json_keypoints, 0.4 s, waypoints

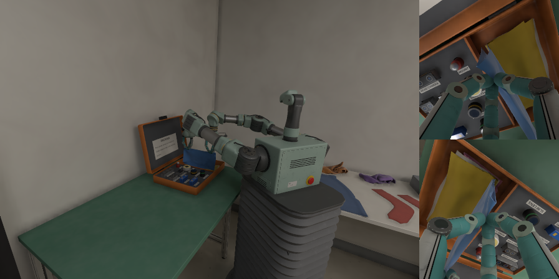R 529 174 169, 5 4 -100, -70 72 -1, 0, tips 0 -14 145, 6 1 147, -4 1 147. L 659 301 165, 9 7 -99, 70 -72 1, 2, tips 0 16 144, 4 1 147, -6 1 147. Base. Camera -607 678 622, 88 -38 -28, -39 -92 4
{"right": {"points": [523.0, 169.2, 289.1, 536.5, 166.9, 169.5, 522.3, 181.5, 169.3], "thumb": [0.0, -14.4, 144.8], "index": [6.2, 0.5, 147.1], "middle": [-3.9, 0.9, 146.5]}, "left": {"points": [648.1, 292.9, 284.7, 666.1, 293.0, 165.5, 651.0, 308.5, 165.2], "thumb": [0.0, 16.2, 144.3], "index": [4.3, 1.1, 146.8], "middle": [-5.8, 1.1, 146.8]}, "base": [0.0, 0.0, 0.000]}

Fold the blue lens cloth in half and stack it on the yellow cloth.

{"right": {"points": [523.8, 168.7, 288.6, 540.9, 162.7, 169.0, 520.0, 184.3, 168.7], "thumb": [0.0, -3.3, 139.5], "index": [-15.4, -9.1, 132.3], "middle": [15.9, -8.9, 132.2]}, "left": {"points": [649.1, 291.9, 283.0, 671.5, 287.5, 164.0, 647.6, 312.0, 163.5], "thumb": [0.0, 6.5, 139.4], "index": [-16.9, 10.1, 131.2], "middle": [16.3, 9.5, 132.0]}, "base": [0.1, -0.2, 0.000]}
